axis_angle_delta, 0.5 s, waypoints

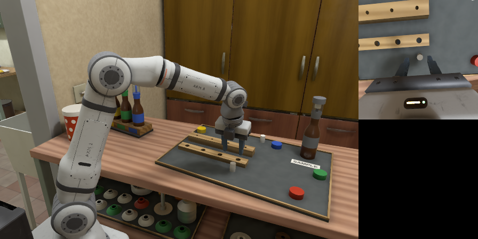R 460 -365 1224, 23 -3 -97, -12 -99 0, 48. Base. Camera -334 -500 1662, 85 37 -38, 39 -92 -1

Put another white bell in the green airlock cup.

position: -0.2 -0.6 -2.0; rotation: -1.00 -0.04 0.08 0.3
base: 0.0 0.0 0.0
